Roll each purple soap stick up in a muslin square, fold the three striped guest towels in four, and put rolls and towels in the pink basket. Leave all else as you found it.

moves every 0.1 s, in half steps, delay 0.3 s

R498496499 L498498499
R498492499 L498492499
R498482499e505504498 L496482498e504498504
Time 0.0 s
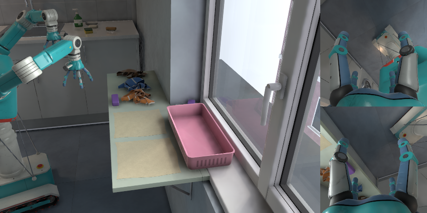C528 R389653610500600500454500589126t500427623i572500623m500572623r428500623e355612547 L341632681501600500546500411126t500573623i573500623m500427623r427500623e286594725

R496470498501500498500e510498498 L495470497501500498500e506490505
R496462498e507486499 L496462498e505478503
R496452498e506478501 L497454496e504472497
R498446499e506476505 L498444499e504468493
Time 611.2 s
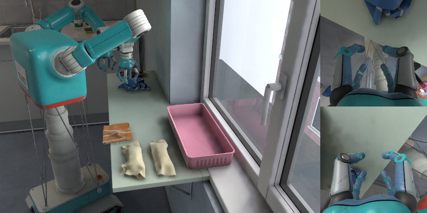C528 R455654617500600500401500517055t500466623i534500624m500534623r466500623e473566554 L421655666500600500599500483056t500534623i535500623m500465623r466500623e377577716

B503512436
B503510432
B503509430
B504506437
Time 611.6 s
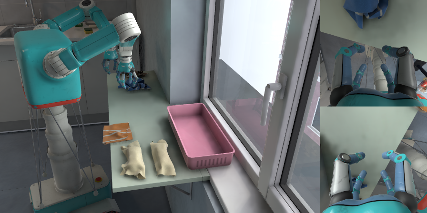C528 R455654600500600500406500534055t500466623i534500624m500534623r466500623e461566534 L430655655500600500594500465056t500534623i535500623m500465623r466500623e397577711

B504504444
R502498501 B503502449
B502500461
B502499478
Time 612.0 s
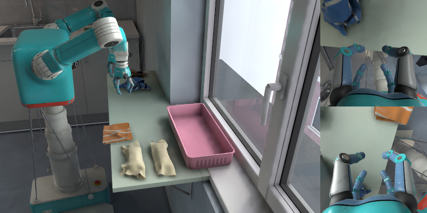C528 R452654583500600500415500552055t500466623i534500624m500534623r466500623e445566517 L438655641499600500585500448056t500534623i535500623m500465623r466500623e416577703

B502497491
R499498502
hold
R497496501 L497496501
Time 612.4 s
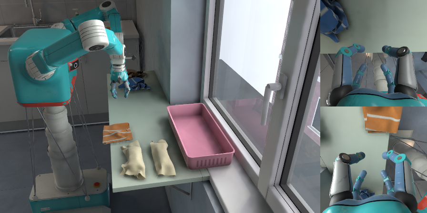C528 R450655574500600500420500560055t500466623i534500624m500534623r466500623e439566511 L442655634499600500580501440056t500534623i535500623m500465623r466500623e424577699

hold
hold
hold
L497496501500498500500 B500500500
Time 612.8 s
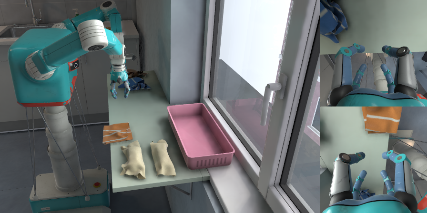C528 R450654574500600500420500560055t500466623i534500624m500534623r466500623e439566511 L442655633499600500580500439056t500534623i535500623m500465623r466500623e425577699

L503496508500492500500
L507496517500484500500
L509494527500474500500
L511492532500468500500
